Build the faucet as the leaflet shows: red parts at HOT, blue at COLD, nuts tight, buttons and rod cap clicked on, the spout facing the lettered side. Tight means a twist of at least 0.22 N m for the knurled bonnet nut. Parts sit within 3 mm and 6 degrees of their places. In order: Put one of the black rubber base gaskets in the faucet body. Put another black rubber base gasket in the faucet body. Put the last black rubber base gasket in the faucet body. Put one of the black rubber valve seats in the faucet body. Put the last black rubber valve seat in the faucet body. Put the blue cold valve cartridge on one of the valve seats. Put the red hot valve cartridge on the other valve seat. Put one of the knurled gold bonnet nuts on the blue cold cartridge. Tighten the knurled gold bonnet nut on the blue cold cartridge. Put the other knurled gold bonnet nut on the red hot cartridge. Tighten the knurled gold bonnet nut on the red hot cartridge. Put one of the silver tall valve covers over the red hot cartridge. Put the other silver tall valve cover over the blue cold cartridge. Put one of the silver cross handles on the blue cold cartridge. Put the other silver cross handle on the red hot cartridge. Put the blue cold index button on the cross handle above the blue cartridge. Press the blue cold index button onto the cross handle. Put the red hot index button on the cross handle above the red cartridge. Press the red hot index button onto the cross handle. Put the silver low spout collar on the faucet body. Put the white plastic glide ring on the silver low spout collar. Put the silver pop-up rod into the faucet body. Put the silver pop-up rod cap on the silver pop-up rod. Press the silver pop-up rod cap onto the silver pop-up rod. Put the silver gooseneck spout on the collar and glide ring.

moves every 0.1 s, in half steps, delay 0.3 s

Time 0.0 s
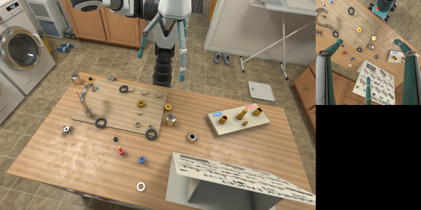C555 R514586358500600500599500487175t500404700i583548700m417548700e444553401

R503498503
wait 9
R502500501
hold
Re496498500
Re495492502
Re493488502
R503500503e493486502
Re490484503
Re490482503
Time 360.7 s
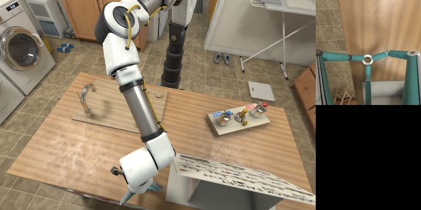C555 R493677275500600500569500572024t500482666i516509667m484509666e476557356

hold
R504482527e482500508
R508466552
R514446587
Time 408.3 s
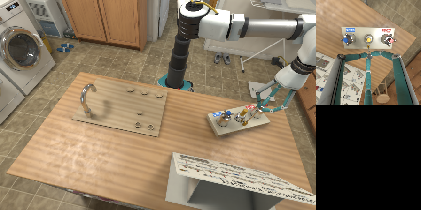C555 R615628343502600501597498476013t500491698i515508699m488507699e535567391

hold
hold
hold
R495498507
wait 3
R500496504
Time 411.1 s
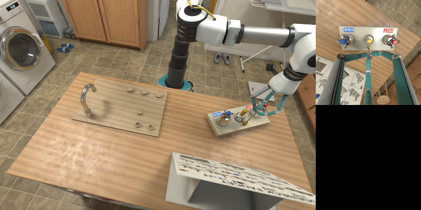C555 R615636343502600501597498476013t500491698i514508699m488506699e534570391

R500508504
R500510504t501506498i485492494m513495495
R499510502
hold
hold
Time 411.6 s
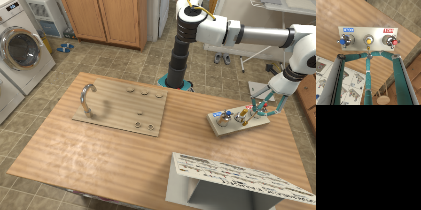C555 R615637343502600501597498476013t500491698i514508699m488506699e534570391

R500498504
hold
hold
Rt500503499i492496498m507498498
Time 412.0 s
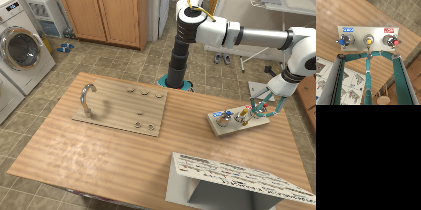C555 R615638343502600501597498476014t500490698i514508699m488506699e534571391

Rt500499500i500500501m500500501
Ri501501500m499500500
Rt500498500i501501500m499501500
Rt500498500i501501499m499501499
Rt500497500i502501500m498502500
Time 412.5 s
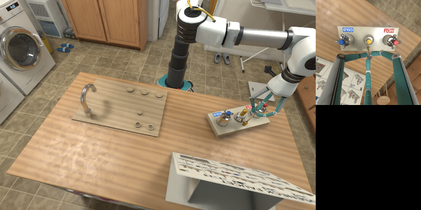C555 R615638343502600501597498476015t500490699i515508699m487507699e534571391

Rt500491500i505503500m495503500
Rm495503500
Rt500493501i502502500
Ri499500500
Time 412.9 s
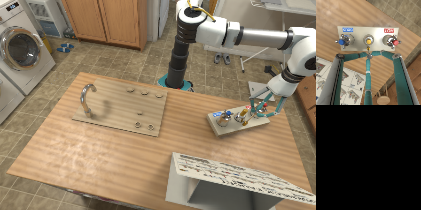C555 R615638343502600501597498476020t500487699i517509699m486508699e534571391

R499492504
R499484504m500501500
R503478503499500502500
R507476503499500504500
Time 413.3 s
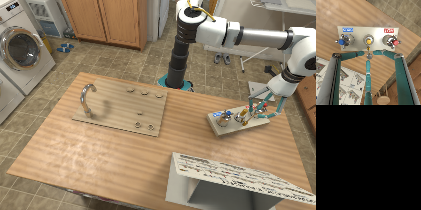C555 R615638343502600501597498476032t500478699i520512699m481510699e534571391

R511478504498500506500
hold
hold
hold
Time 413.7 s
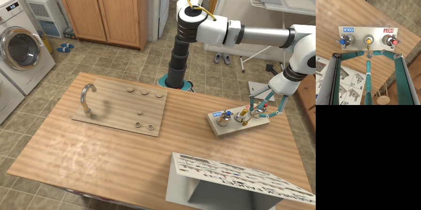C555 R615636343502600501597498476032t500478700i519511699m481511699e535570391

hold
hold
Rt500503500i498499500m502499500
Rt500505500i496498500m504498500
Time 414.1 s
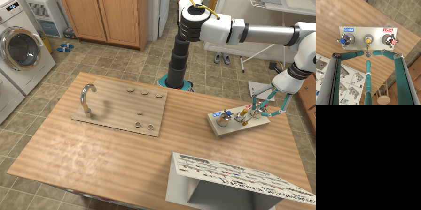C555 R616634343500600500597500476032t500478700i519511699m481511699e537569391

Rt500505500
Rt500505500i496498500m504498500
Rt500505500i496498500m503498500
Rt500505500i496498500m503498500
Rt500505500i496498500m503498500
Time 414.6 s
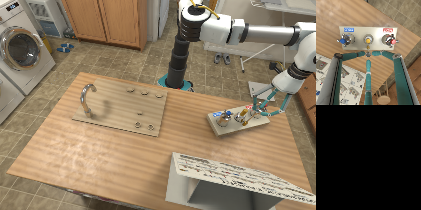C555 R616634343500600500597500476024t500482700i516510699m484510699e537569391

Rt500505500i497498500m503498500
Rt500505500i497498500m503498500
Rt500505500i497498500m503498500
Rt500505500i497498500m503498500
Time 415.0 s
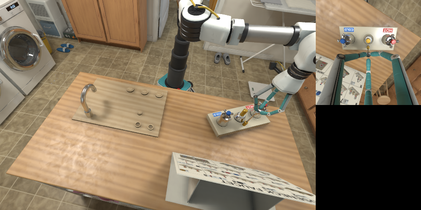C555 R616635343500600500597500476014t500488700i512507699m488507699e537569391

Rt500504500i497498500m503498500
Ri496498500m504498500
R499500502i496498500m504498500
R499506502i496497500m504497500
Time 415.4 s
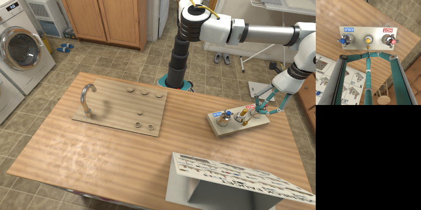C555 R616635343500600500597500476004t500495700i508505699m492505699e537569391

R499510502t500502499i499499499m501499499
R499512504t500507497i494496497m506496497
R499510504t500511496i488493495m512493495
R499514504t500513495i485490493m515491493
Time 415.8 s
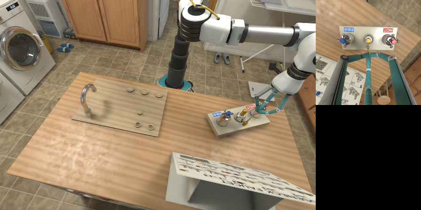C555 R616635343500600500597500476000t500495700i506504700m494504700e537570391

R499516502
R501518503i486491494m514491494
hold
hold
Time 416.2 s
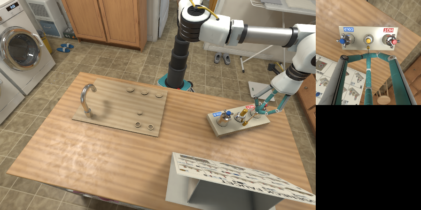C555 R616636343500600500597500476000t500497699i505504699m495504699e537570391

R499508502
R499500502
R499492502
R499482504
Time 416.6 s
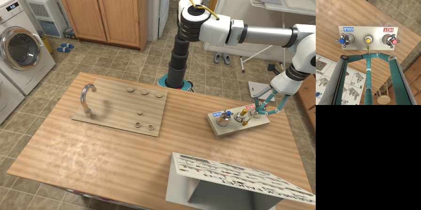C555 R616636343500600499597500476000t500497699i505504699m495504699e538570391

hold
hold
R500490506
R500494504
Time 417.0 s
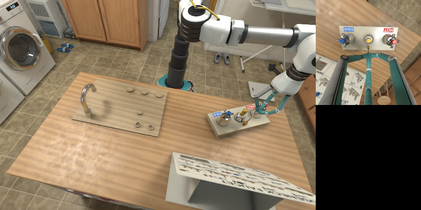C555 R616635343500600500597500476000t500497699i505504699m495504699e538570391

hold
hold
hold
hold
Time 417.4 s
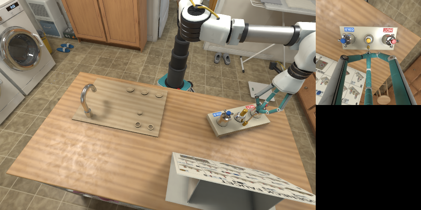C555 R616634343500600500597500476000t500497699i505504699m495504699e537570391

R487478506500506500500t500511496m513491494e488486498
R469462507500514500500t500503497i494495496m506495496
R431458512500532500500t500486500i509504499m491504499
R395470516500546500500t500474500i521511500m480511500
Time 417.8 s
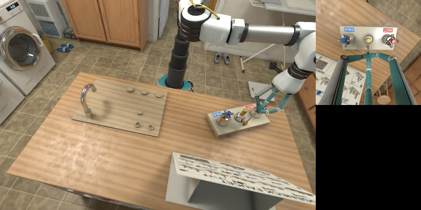C555 R616634343500600500597500476000t500497699i505504699m495504699e537569391

R369484518500560500500t500474501i522512501m479512501
R357492520500564500500
R355494521500568500500t500495500
R356494524502568501500
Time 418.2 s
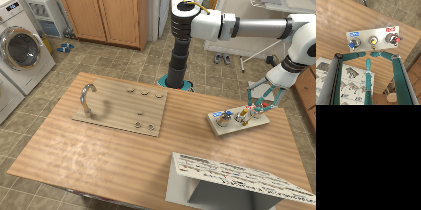C555 R605629345500600500591500459029t500478699i518510699m483510699e528567390

R356492524502568501500
R356492524502568501500
R355492521500568500500
R355492521500568500500
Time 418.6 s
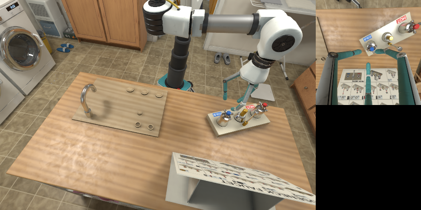C555 R582628347500600499570500429050t500468699i527515699m473515699e505566393

R355492521502568501500
R357492522502568501500
R355494521502568501500
R355494521500568500500
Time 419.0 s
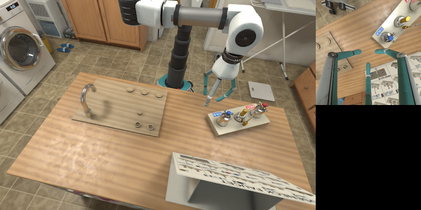C555 R559628351500600499539499408050t500468699i528516699m473515699e484563401

R354494523500566500500
R355492521500566500500e415466583
R357492522500568500500
R357492522500568500500
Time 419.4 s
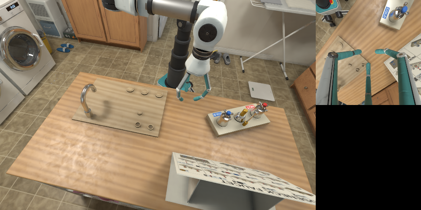C555 R535627354500600500501500400050t500468699i528516699m473515699e467556412

R357494522500568500500
R354494523502568501500
R355494521500568500500
R355494521500568500500
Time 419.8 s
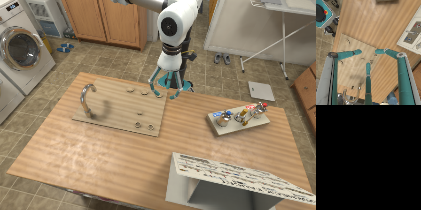C555 R512626357500600500465500406050t500468699i528516699m473515699e454550426

R355492521500568500500e465480570
R355492521500568500500e469488565
R355492521500568500500
R355494521499568502500
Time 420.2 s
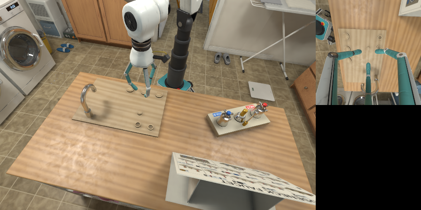C555 R489626360500600500432500426050t500468699i528516699m473515699e445545440

R357494522499568502500
R357494520499566502500
R357494522502566501500e491496529
R357494522502568501500e493502523
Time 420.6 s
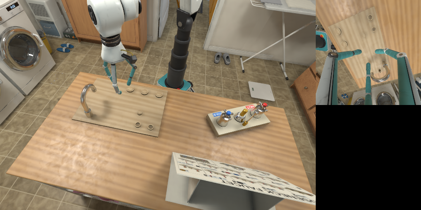C555 R465625363501600500410501457050t500468699i528515699m473515699e440542451

R360492519500566500500
R369494518499562502500
R400508515499548502500
R436520512499532502500
